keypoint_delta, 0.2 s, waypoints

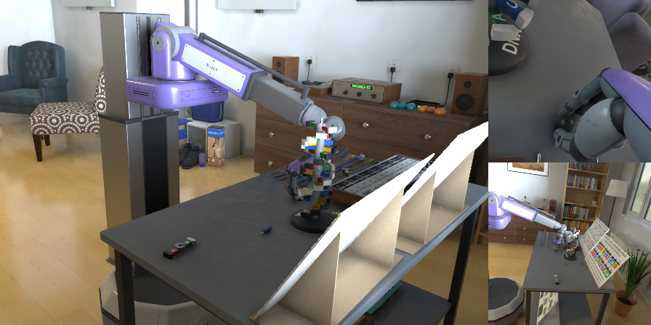R 186 508 1250, 0 100 0, -93 0 -36, 15, tips 16 32 122, 23 62 122, 6 62 123, -9 30 73, -17 31 63. Base. Camera 525, 1 31 95, 100 -3 0

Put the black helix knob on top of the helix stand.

R500470500486500495514500505t500513495i499496499m500491497r500499491l501500495 B500500500
